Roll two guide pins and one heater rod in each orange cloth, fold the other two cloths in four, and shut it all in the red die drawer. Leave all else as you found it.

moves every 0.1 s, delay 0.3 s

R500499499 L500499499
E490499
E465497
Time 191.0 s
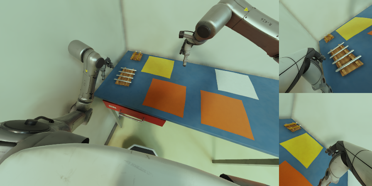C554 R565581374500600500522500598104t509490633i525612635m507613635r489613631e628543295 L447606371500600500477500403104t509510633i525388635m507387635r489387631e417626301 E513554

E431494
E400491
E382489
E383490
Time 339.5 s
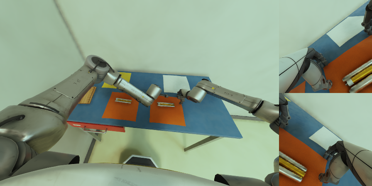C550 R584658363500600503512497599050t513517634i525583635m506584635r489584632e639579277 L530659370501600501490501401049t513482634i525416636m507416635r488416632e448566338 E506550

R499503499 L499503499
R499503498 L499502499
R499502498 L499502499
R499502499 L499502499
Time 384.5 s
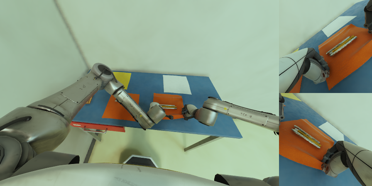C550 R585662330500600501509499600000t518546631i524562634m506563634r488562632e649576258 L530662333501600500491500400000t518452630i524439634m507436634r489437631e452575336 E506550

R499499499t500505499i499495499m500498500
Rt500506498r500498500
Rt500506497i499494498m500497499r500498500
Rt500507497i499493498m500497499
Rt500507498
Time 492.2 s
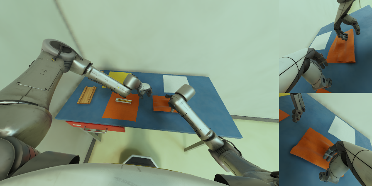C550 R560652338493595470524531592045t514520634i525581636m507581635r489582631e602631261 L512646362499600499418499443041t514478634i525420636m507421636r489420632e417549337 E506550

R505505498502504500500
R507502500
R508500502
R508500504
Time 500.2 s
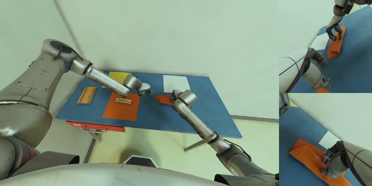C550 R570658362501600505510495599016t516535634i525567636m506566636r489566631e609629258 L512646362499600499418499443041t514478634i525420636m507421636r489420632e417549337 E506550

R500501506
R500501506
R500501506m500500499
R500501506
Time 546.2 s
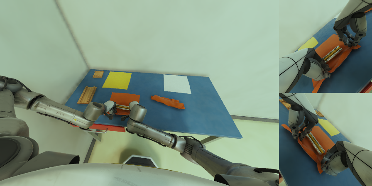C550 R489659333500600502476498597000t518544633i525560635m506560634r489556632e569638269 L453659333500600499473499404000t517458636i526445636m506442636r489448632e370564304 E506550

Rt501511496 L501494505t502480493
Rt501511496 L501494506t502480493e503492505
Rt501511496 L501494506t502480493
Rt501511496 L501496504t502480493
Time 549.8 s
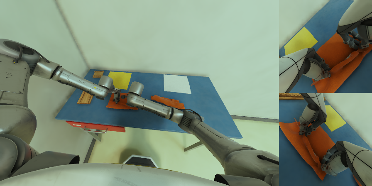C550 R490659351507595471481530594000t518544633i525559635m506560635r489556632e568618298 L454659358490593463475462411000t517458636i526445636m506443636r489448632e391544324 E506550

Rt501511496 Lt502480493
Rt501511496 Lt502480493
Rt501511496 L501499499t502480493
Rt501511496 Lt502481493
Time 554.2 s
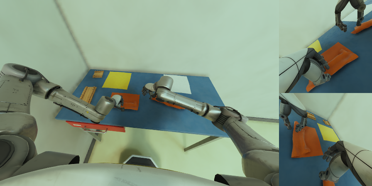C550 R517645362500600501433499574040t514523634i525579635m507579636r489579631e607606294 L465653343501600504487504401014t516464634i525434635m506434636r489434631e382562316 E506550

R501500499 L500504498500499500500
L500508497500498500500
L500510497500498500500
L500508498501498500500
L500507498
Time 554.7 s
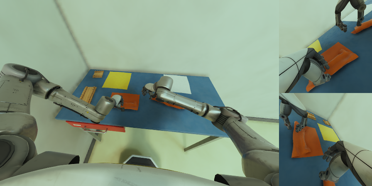C550 R516645362500600501433499574040t514523634i525579635m507579636r489579631e607606294 L465653343501600504488504401014t516465634i525434635m506435636r489434631e382563316 E506550

L500506499
L501505499
L501504499
L501503499
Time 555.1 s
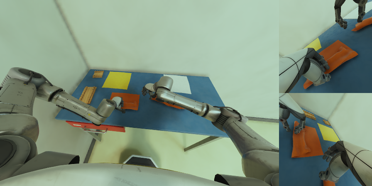C550 R516645362500600501433499574040t514523634i525579635m507579636r489579631e607606294 L464658342501600504490504401014t516465634i525434635m506435636r489434631e383567316 E506550

L500501500
R500499499 L500501501m500499500
L500500503
L500500505e505495505
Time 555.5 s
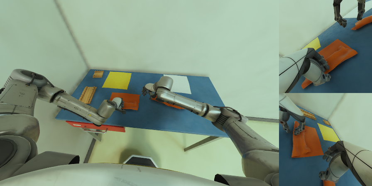C550 R516645362500600501433499574040t514523634i525579635m507579636r489579631e607606294 L465660342501600504490504401013t516465634i525435635m506435636r489434631e383569316 E506550

L501501507e506495506
L501501508i500498501m501498500e505498504
L501501508i500497501e504499503
L501500508m500497501e503498503
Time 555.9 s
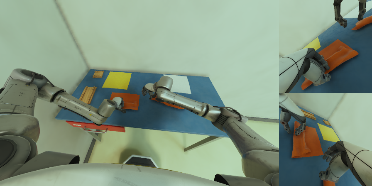C550 R516645362500600501433499574040t514523634i525579635m507579636r489579631e607606294 L465659344502600505490505401013t516465634i525436635m506436635r489434631e384567318 E506550

L501500508e503498503
L501499508i500501500e503497503
L501499508m500499501e504498503
L501499507e503500502
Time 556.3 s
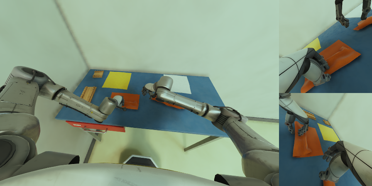C550 R516645362500600501433499574040t514523634i525579635m507579636r489579631e607606294 L465660347501600504490504401014t516465634i525434636m507435635r489434631e385566318 E506550

Re501496503 L501499506m500500501
L501500506
L501500506i501498500
L501500506
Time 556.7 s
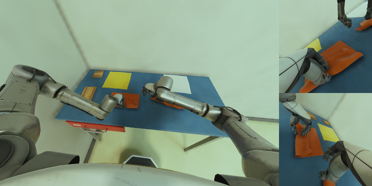C550 R516645362500600501433499574040t514523634i525579635m507579636r489579631e607606294 L465659351501600504491504401014t516465634i525435635m506434635r489434631e386565319 E506550

L501500507
L501499507
L502499506
L502500506t500499500i500498501m500498501
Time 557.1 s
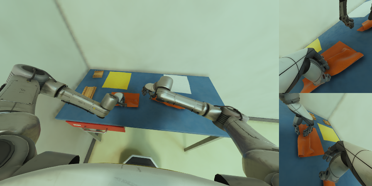C550 R516645362500600501433499574040t514523634i525579635m507579636r489579631e607605295 L465659354501600504490504401014t516465634i525435635m506435635r489434631e386565319 E506550

L501500506m500498500
L500500504
hold
hold
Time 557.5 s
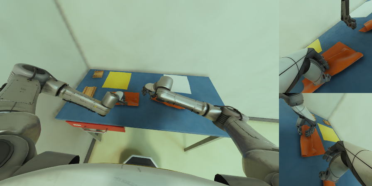C550 R516645362500600501433499574040t514523634i525579635m507579636r489579631e607605295 L466659357502600504490504401014t516465634i525435635m506435635r489434631e387565320 E506550

Lm500501500
Li500497500
hold
L500501499
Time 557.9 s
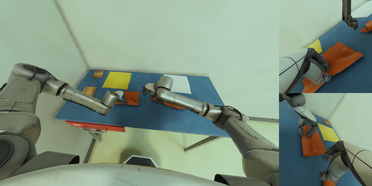C550 R516645362500600501433499574040t514523634i525579635m507579636r489579631e607605295 L466659358502600504490504401014t516464634i525435635m506433635r489434631e387565320 E506550

L500502500
L501502501i500498501
L501501502
L500500503
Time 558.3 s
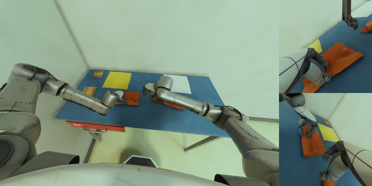C550 R516645362500600501433499574040t514523634i525579635m507579636r489579631e607605295 L466659358502600504490504401014t516465634i525434635m506434635r489434631e387565320 E506550

L500500503t500500499
L501500504m500499500
L501500504
L501500504
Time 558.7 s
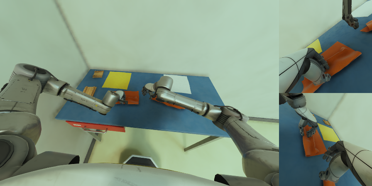C550 R516645362500600501433499574040t514523634i525579635m507579636r489579631e607605295 L466660359502600504490504401014t516464634i525434635m506435635r489434631e388565320 E506550

L501499505t500497500i500501500m500501500r500503500
L501499506t500492498i500505498m500502499r500505500
L501500506t501487497i499507498m500504499r500505500e506496505
L501499506t501489497e507497505
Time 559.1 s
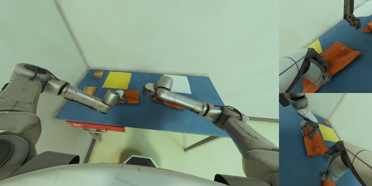C550 R516645362500600501433499574040t514523634i525579635m507579636r489579631e607605295 L466660361501600504490504401014t516465634i525434635m506434635r489434631e388565321 E506550

L501499507t500495498r500502500
L502500508t499499500i500501500r500502500
L502500508t499501501i500500501m500499501
L501500508t499502501i501498501
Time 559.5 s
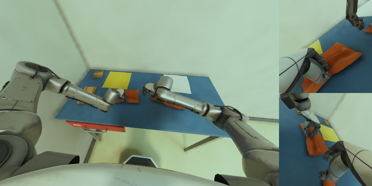C550 R516645362500600501433499574040t514523634i525579635m507579636r489579631e607605295 L466660364501600504491504401001t518456632i524439634m506439634r489439631e390563322 E506550

L501500508t499503501i501498501r500501500
L501500506m500500501r500502500
hold
Lm500499501
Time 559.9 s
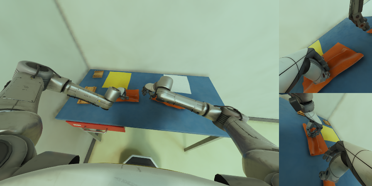C550 R516645362500600501433499574040t514523634i525579635m507579636r489579631e607605295 L467660368502600504490504401002t517458633i524440634m506439634r489441631e391563323 E506550

Lt500501501
hold
L500499498t500501500i500497501m500498501r500498500
Lt500502500i500496501m500497501r500495500
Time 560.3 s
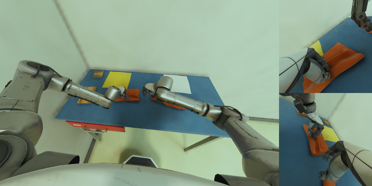C550 R516645362500600501433499574040t514523634i525579635m507579636r489579631e607605295 L467660370501600504491504401004t517460633i524440634m506440634r489443631e391563323 E506550

L500499498t500503500i500496501m500496501r500493500
L500498497i501496501r500494500
L500499496i501496501m500497500
L500499496
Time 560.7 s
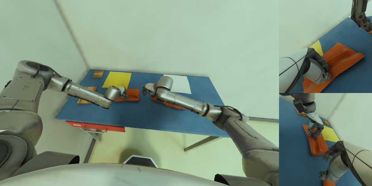C550 R516645362500600501433499574040t514523634i525579635m507579636r489579631e607605295 L467660369502600504490504401007t517462634i524439634m506438635r489440631e391563323 E506550

L500499496
L500499495
L500499494i500501500
L500499493
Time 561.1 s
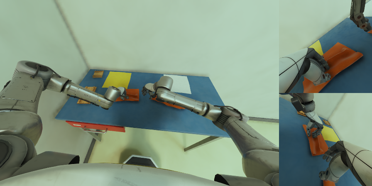C550 R516645362500600501433499574040t514523634i525579635m507579636r489579631e607605295 L467659368502600504490504401012t516463634i525435635m506435635r489435631e390563322 E506550

L500499492m500501500
L500499491
L500500491
L499500491e502500501
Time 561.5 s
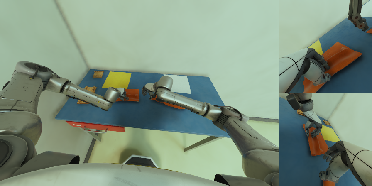C550 R516645362500600501433499574040t514523634i525579635m507579636r489579631e607605295 L467659366502600504490505401013t516464634i525435636m506435635r489435631e390564322 E506550

L499500490
L499500490499500501500i499500500
L500500493
L500499497
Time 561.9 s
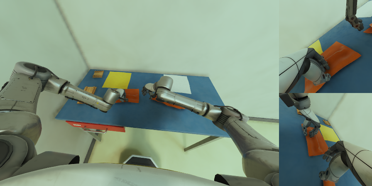C550 R516645362500600501433499574040t514523634i525579635m507579636r489579631e607605295 L466659362502600505490505401012t516464634i525436635m506436635r489435631e389564321 E506550

hold
Li501500500
L501498499t500502500i501498500m500497500r500498500
L501493499t499503500i500496500m500496500r500496500
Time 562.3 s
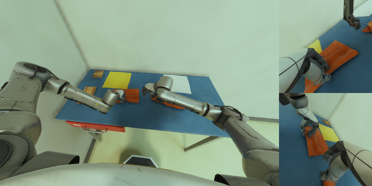C550 R516645362500600501433499574040t514523634i525579635m507579636r489579631e607605295 L466659361501600504490504401012t516464634i524436635m506436635r489435631e388564321 E506550

L501489499t500502500i500498500m500498500r500498500
L502488500t499504500i500496500m500496500r500496500
L502489500t500502500i500498500m500498500r500498500
L502492501t499505500i500495500m500495500r500495500
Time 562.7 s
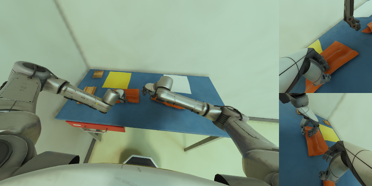C550 R516645362500600501433499574040t514523634i525579635m507579636r489579631e607605295 L466658361501600504490504401017t516466634i525433635m506433635r489432631e388563321 E506550

L502495501t500501500i500498500m500499500r500499500
L501497501t499504500i500496500m500496500r500496500
L501497501499500500500t500501500i500499500m500499500r500499500
L501497501t499505500i500496500m500495500r500495500
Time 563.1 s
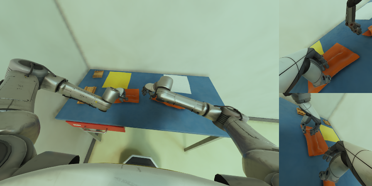C550 R516645362500600501433499574040t514523634i525579635m507579636r489579631e607605295 L467654361501600504491504401024t515469634i525429635m506429635r489429631e388560321 E506550

L501496501t500502500i500499500m500499500r500499500
L501496502t499504500i500496500m500496500r500496500
L501497502t500501500i500499500m500499500r500499500
L501498502499500500500t499504500i500495500m500496500r500495500
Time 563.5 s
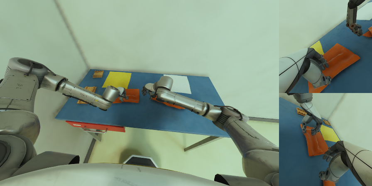C550 R516645362500600501433499574040t514523634i525579635m507579636r489579631e607605295 L467653362501600503490503400030t515472634i525426635m506426635r489425631e388559322 E506550

L501498502t500501500i500499500m500499500r500499500
L501498502t499504500i500496500m500496500r500496500e505495504
L501498502t500501500i500499500m500499500r500499500e505495504
L501498502499500500500t499505500i500496500m500496500r500496500e503499502
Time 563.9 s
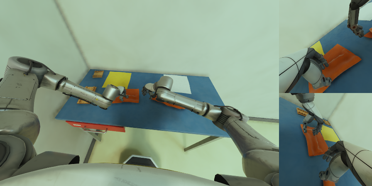C550 R516645362500600501433499574040t514523634i525579635m507579636r489579631e607605295 L467652363501600502491502400037t514475634i525423635m506423635r489422631e388558322 E506550

L501498502t500501500i500499500m500499500r500499500e503499502
L501499502t499504500i500496500m500496500r500496500
L501499502t500501500i500499500m500499500r500499500
L501499502t499504500i500496500m500496500r500496500
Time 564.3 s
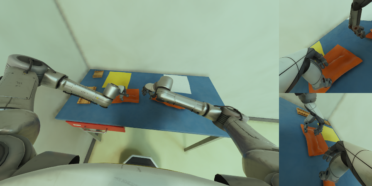C550 R516645362500600501433499574040t514523634i525579635m507579636r489579631e607605295 L467652365501600501491501400043t514479634i525420636m506420635r489419631e389557323 E506550

L501499502t500501500i500499500m500499500r500499500
L501500503499500500500t499504500i500496500m500496500r500496500
L501500503t500501500i500499500m500499500r500499500
L502500503t499504500i500496500m500496500r500496500
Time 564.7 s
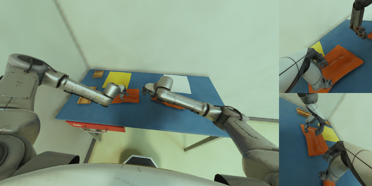C550 R516645362500600501433499574040t514523634i525579635m507579636r489579631e607605295 L468652366501600501491501400049t513481634i525417636m506417635r489416631e390556323 E506550

L501501502t500501500i500499500m500499500r500499500
L501501502t499504500i500496500m500496500r500496500
L501501502t500501500i500499500m500499500r500499500
L501502502t499504500i500496500m500496500r500496500
